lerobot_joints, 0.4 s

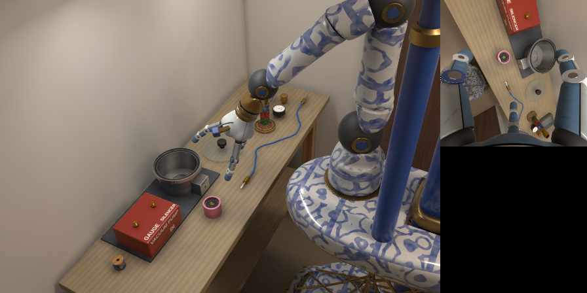R joints -21 -10 3 143 2 19 69, 390 144 248, 43 19 -88, 65 -74 16, 142, tips 0 -82 147, 71 41 147, -71 41 147. Torso joints 566. Base. Camera -144 919 1066, 44 -63 -64, -86 -51 -9
{"j1.pos": -20.7, "j2.pos": -9.5, "j3.pos": 2.6, "j4.pos": 142.6, "j5.pos": 1.7, "j6.pos": 18.8, "j7.pos": 68.6, "grip.pos": 100, "thumb_x.pos": 0.0, "thumb_y.pos": -81.7, "thumb_z.pos": 146.7, "index_x.pos": 70.7, "index_y.pos": 40.8, "index_z.pos": 146.7, "middle_x.pos": -70.6, "middle_y.pos": 40.8, "middle_z.pos": 146.7, "t1.pos": 565.6, "forward.pos": 0.0, "left.pos": 0.0, "turn_left.pos": 0.0}

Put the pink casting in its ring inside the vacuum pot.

{"j1.pos": -20.3, "j2.pos": 7.0, "j3.pos": 3.0, "j4.pos": 135.0, "j5.pos": 0.4, "j6.pos": 21.5, "j7.pos": 69.6, "grip.pos": 82, "thumb_x.pos": 0.0, "thumb_y.pos": -66.6, "thumb_z.pos": 146.9, "index_x.pos": 55.9, "index_y.pos": 32.3, "index_z.pos": 147.1, "middle_x.pos": -55.9, "middle_y.pos": 32.3, "middle_z.pos": 147.1, "t1.pos": 565.5, "forward.pos": 0.0, "left.pos": 0.1, "turn_left.pos": 0.0}
